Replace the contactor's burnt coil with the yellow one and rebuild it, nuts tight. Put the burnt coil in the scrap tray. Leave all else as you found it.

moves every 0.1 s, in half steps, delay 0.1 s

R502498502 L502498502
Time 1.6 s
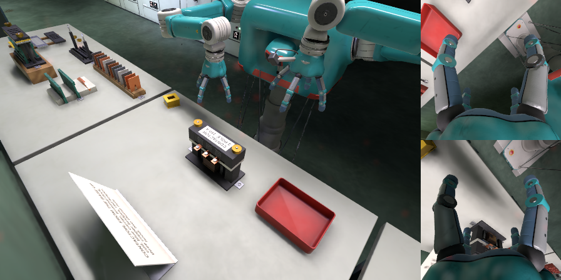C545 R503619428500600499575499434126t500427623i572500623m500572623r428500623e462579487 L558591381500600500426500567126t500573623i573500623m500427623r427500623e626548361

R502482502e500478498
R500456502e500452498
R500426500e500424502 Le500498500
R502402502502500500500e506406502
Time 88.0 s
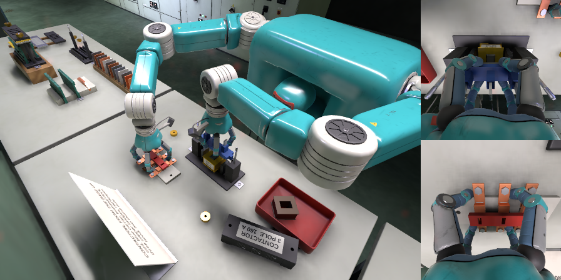C545 R453648373500600500500500400079t500454623i546500623m500547623r454500623e458580444 L504627369500600500400500500043t500527623i527500623m500471623r472500622e548571312

L500508500
L502508502
L502506502
L502506502
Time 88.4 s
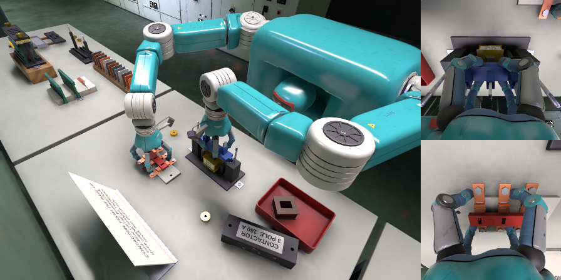C545 R453648373500600500500500400079t500454623i546500623m500547623r454500623e458580444 L504630369500600500400500500043t500527623i527500623m500471623r472500622e548572312

L500508500
L500510500
L500508500
L500508500
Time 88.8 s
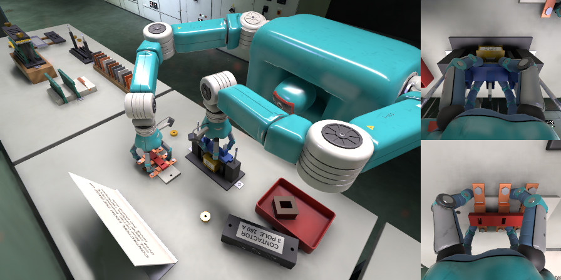C545 R453648373500600500500500400079t500454623i546500623m500547623r454500623e458580444 L504632369500600500400500501043t500527622i527500623m500471623r472500622e548574312

L500508500t500483493m499525488
L500504500
L500500500
hold
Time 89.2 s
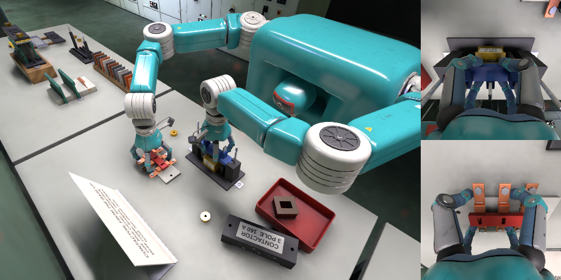C545 R453648373500600500500500400079t500454623i546500623m500547623r454500623e458580444 L504634369500600500400500501042t500527622i527500623m500472622r472500622e548575312

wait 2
Lt500491497i487500496m499513496r513500496
Lt500499500i499500500m500501500r501500500
Lt500501500i501500500m500499500r499500500
R502494502 Lt500503500i502500500m500498500r498500500
R502484502 L500496500t500503500i503500500m500497500r497500500
R502472500 L500492500t500508500i509500500m500493500r493500500
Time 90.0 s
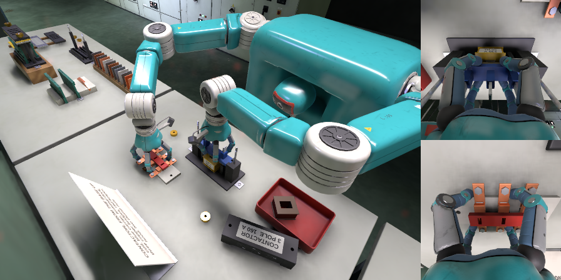C545 R453648374500600500500500400079t500454623i546500623m500547623r454500623e457580444 L504634369500600500400500500048t500530623i530500623m500468623r468500623e548575312

R500462498 L502468500t500516500i518500499m500483499r483500499
R502450500 L502440500t500522500i523500500m500473499r472500498
R502428502 L504410500500498500500t500526500i526500500m500472500r472500499
R506408502 L509396491500496500500t500523500i523500500m500478500r478500500
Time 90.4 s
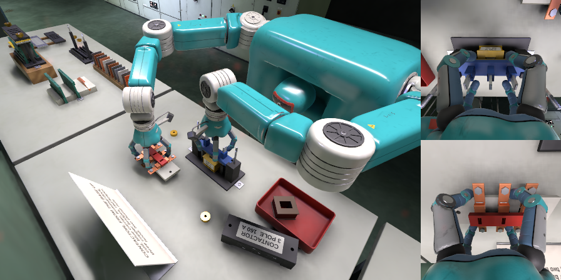C545 R453640373500600500500500400079t500454623i546500623m500547623r454500623e457575445 L503626369500600500400500500087t500549623i548500624m500449623r449500623e549568312

R520396501 L517412463500492500500
R540392497e504442500 L527444432500488500500
R562402496 L537482403500484500500m500499500
R580414499 L544512387500480500500
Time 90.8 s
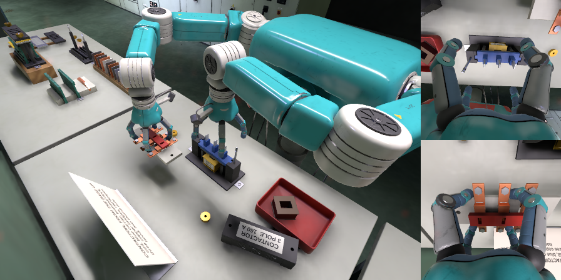C545 R459619373500600500500500400079t500454623i546500623m500547623r454500623e458564445 L507610358500600500400500493122t500568623i567500624m500432623r432500623e556562301

R594430500 L544532385500476500500
R602442499 L542544387500476500500
R608458499 L543552391500478500500
R610470498 L541556393500478500500
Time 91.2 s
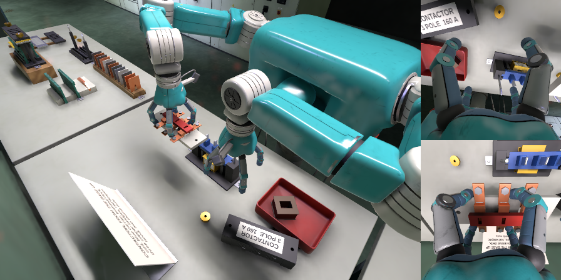C545 R479606373500600500500500400079t500454623i546500623m500547623r454500623e460557441 L516618333499600500403500476122t500568623i567500623m500432623r432500623e573568283

R600488499 L537560399500480500500
R582502498e512490465 L536562407500482498500
R552514500e508498475 L527552432498488498500
R526514500 L517538457498494500500
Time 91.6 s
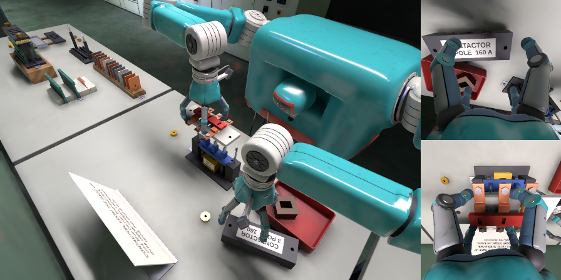C545 R499605372500600500500500400079t500454623i546500623m500547623r454500623e462555434 L524631312500600501407501462122t500568623i567500623m500432623r432500623e587574275

R510508503 L507520483
L502504496
hold
L502496502
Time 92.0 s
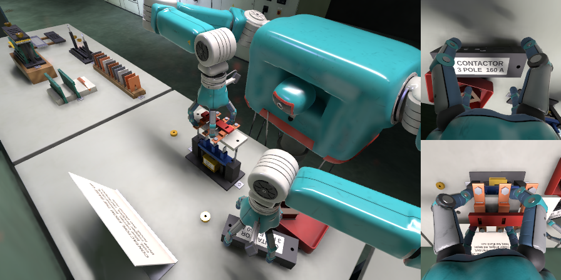C545 R501607372500600500500500400079t500454623i546500623m500547623r454500623e462556433 L525636308500600500408500461122t500568623i567500623m500432623r432500623e589575274

R500496500i472501494m499472494r528501495 Lt500495500i497500500m500504500r505500500
R500500500i472501494m499472494r528501495 L502500502i496500500m500505500
R502504500498498500500i472501494m499472494r528501495 L500504502t500495500i496500500r505500500
R502506500i472501494m499472494r528501494 L500506504i496500500m500504500r505500500
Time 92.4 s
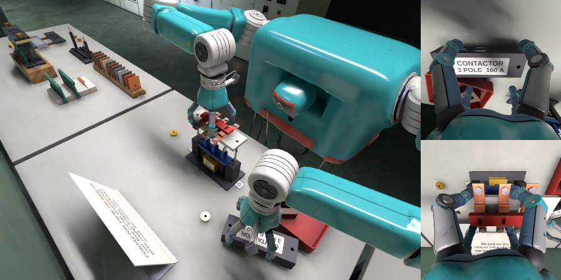C545 R500608372500600500500500400079t500454623i546500623m500547623r454500623e462556433 L525636308500600500408500461113t500563623i563500624m500437623r437500623e589576274

R502506502i472501494m499472494r528501494 L500506504t500498500i496500500m500504500r505500500
R502506502i472501494m499472494r528501494 L502506502t500498500i496500500m500504500r505500500
R502506502i472501494m499472494r528501494 L502506502t500497500i496500500m500504500r505500500
R502506502i472501494m499472494r528501494 L502504502t500497500i496500500m500505500r505500500
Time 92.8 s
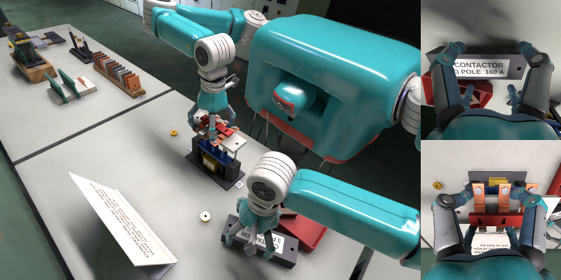C545 R500611372500600500501500400079t500454623i546500623m500547623r454500623e462558433 L525638308500600500408500461106t500560623i559500624m500441623r442500623e589577275

R502506502i472501494m499472494r528501494 L500504502t500497500i496500500m500505500r505500500
R502506502i472501494m499472494r528501494 L500506502t500497500i496500500m500505500r505500500
R502506502i472501494m499472494r528501494 L502506502t500497500i496500500m500505500r505500500
R502506502i472501494m499472494r528501494 L502506502t500497500i496500500m500505500r505500500
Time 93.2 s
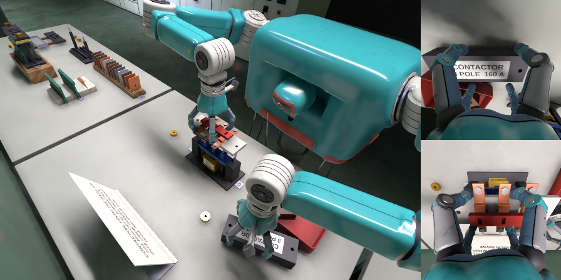C545 R500613372500600500501500400079t500454623i546500623m500547623r454500623e462559433 L525640308500600500408500461096t500556623i554500623m500447623r448500623e588578275

R502506502i472501494m498472494r528501494 L502504502t500496500i496500500m500505500r505500500
R502506502i472501494m498472494r528501494 L500504502t500496500i496500500m500505500r505500500
R502506502500500500500i472501494m498472494r528501494 L500506502t500496500i496500500m500505500r501500500
R502506500i472501494m498472494r528501494 L500506502t500496500i496500500m500505500r499500500
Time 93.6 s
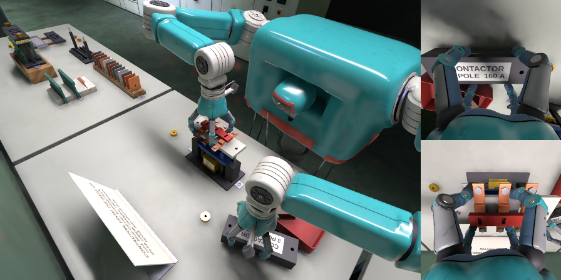C545 R500616372500600500501500400079t500454623i546500623m500547623r454500623e461561433 L525642309500600500408500461087t500552623i551500623m500452623r452500623e588579275

R502506500i472501494m498472494r528501494 L502506500t500496500i501500500m500501500
R502506502i472501494m498472494r528501494 L502506500t500497500i495500500m500506500r506500500
R502506502i472501494m498472494r528501494 L502506500t500490499i483500498m500517498r518500498
R502506502i472501494m498472494r528501494 L502506502t500483498i471500495m500528494r529500495
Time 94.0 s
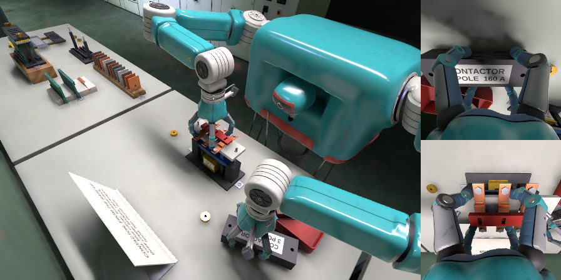C545 R501618372500600500501500400079t500454623i546500623m500547623r454500623e461562432 L525643308500600500408500461082t500549623i549500623m500454623r453500623e588580275

R502506502i472501494m498472494r528501494 L502508502t500481497i470500494m500529493r529500493
R500506502i472501493m498472494r528501494 L502510502t500482498r528500494
R500492500i472501493m498472494r528501494 L502496500r527500494
Ri472501494m498472494r528501494
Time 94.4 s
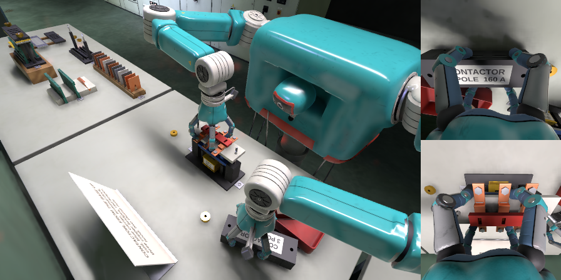C545 R501620372500600500501500400079t500454623i546500623m500547623r454500623e461563432 L525643309500600500408500461079t500548623i548500623m500456623r455500623e588580275

Ri472501494m498472494r528501494 L502498500
Ri472501494m498472494r528501494
R502494502i472501494m498472494r528501494
Ri472501494m498472494r528501494
R502496502i472501494m498472494r528501494 L502498502
R502500502i472501494m498472494r528502494 Lm501528494
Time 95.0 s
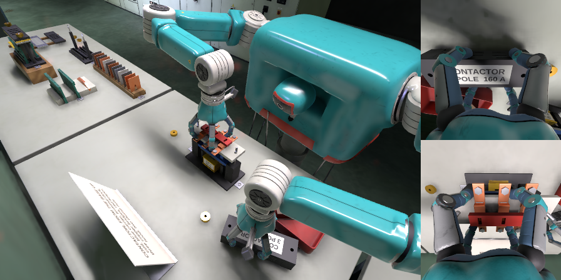C545 R500619372500600500501500400079t500454623i546500623m500547623r454500623e461563432 L525643308500600500408500461079t500548623i548500623m500456623r455500623e588580275

R502504500i472501494m498472494r528502494 Li471499495m501528494
R502506500i472501494m498472494r528502494 Li471499495m502528494
R502506500i472501494m498472494r528502494 Li471499495m502528494r527499494
R502506502i472501494m498472494r528502494 Li472499495m502528494r527499494
